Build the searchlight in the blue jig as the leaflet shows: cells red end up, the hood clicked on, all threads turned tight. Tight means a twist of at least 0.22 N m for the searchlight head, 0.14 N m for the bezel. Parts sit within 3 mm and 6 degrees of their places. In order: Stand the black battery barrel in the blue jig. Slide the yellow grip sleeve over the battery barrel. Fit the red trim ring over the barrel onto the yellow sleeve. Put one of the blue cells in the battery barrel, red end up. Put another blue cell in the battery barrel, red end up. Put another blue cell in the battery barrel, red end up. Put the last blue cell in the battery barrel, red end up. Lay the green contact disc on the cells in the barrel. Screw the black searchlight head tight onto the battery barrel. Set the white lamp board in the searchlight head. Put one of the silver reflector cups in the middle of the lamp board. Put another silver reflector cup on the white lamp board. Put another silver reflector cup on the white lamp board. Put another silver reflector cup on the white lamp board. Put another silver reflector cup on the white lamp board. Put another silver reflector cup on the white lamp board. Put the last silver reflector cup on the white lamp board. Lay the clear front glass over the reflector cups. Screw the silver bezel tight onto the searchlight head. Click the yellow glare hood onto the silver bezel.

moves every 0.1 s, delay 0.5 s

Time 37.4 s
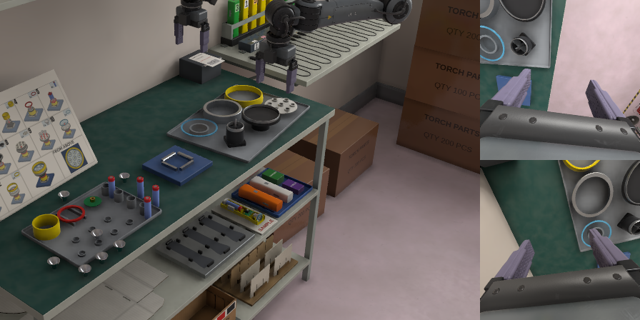C532 R471725787500600500580500440094e550675830 L535721711500600500580500440094e619668745

hold
B501502498
B503507493
B506514487
B509521480
B512528474
B514535468
B517540462
B520545457
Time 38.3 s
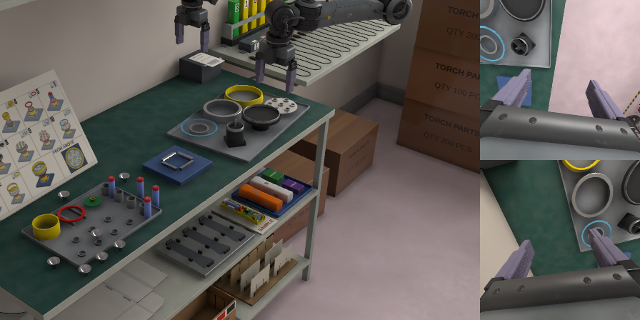C532 R471725787500600500579500439094e551675829 L535721711500600500579500439094e619668744

B523550452
B524554448
B526558445
B528560443
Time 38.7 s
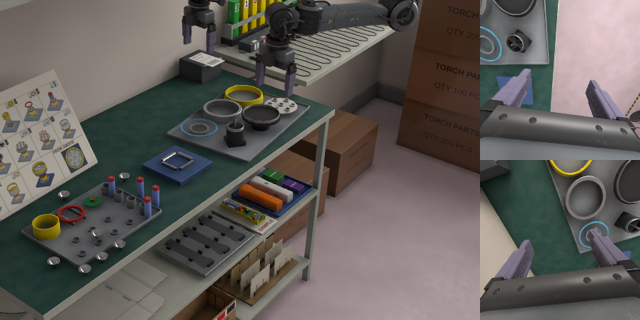C532 R478725787500600500574500433094e560675822 L535721705500600500574500433094e621668732

B529562441
B529563439
B529564439
B529564439
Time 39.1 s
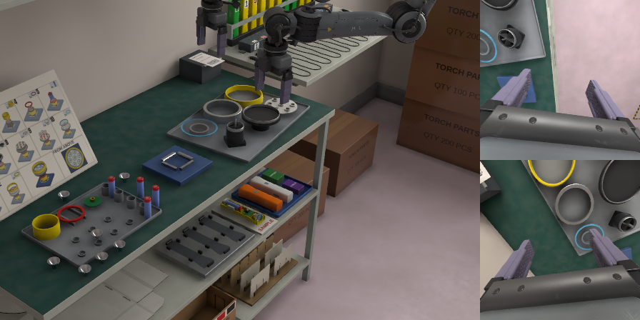C532 R488725784500600500563500422094e574675808 L532721695500600500563500422094e622668710

B529563440
B528561441
B527558444
B526555447
